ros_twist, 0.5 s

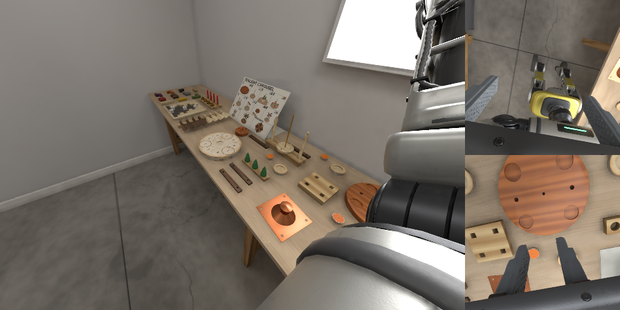R 64 -653 1054, 0 0 -100, -100 0 0, 36. L 305 152 1414, 0 0 -100, 0 -100 0, 110. Base. Head -35 40. Camera 110 -49 1372, 63 -44 -64, -57 -82 0

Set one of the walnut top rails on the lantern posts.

right_twist: {linear: {x: 0.048, y: 0.032, z: 0.002}, angular: {x: 0.00, y: 0.00, z: -0.15}}
right_gripper: {position: 0.036}
left_twist: {linear: {x: 0.000, y: 0.000, z: 0.000}, angular: {x: 0.00, y: 0.00, z: 0.00}}
left_gripper: {position: 0.110}
cmd_vel: {linear: {x: 0.000, y: 0.000}, angular: {z: 0.000}}
head: {pan: 0.00, tilt: 0.00}
